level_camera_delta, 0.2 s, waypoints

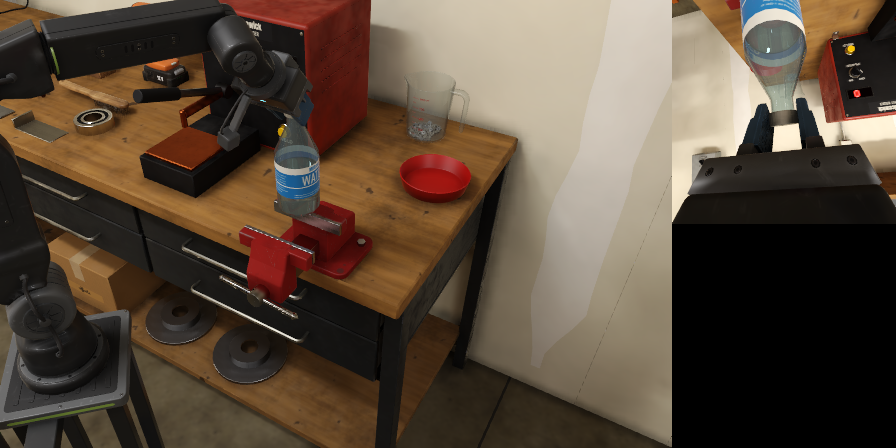R -67 431 831, 33 76 55, -86 0 52, 31. Camera 767, 0 62 78, 100 0 0

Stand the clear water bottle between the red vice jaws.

R492508473500500500487
